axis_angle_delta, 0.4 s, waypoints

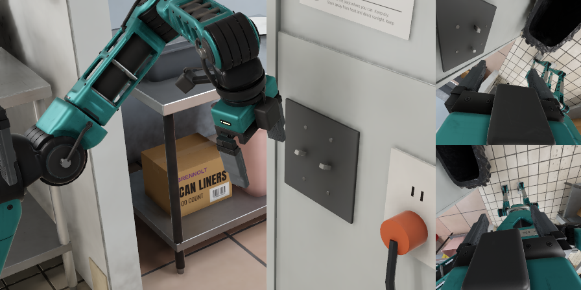R 280 44 1294, 0 0 -100, 0 -100 0, 94. L 308 453 1206, -12 29 -95, 28 -91 -31, 94. Camera 960 -57 1661, -73 49 -47, 57 82 -4

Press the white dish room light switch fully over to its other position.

right position: 0.0 0.0 0.0
left position: 3.3 5.5 -3.9; rotation: 0.73 0.11 0.67 7.9
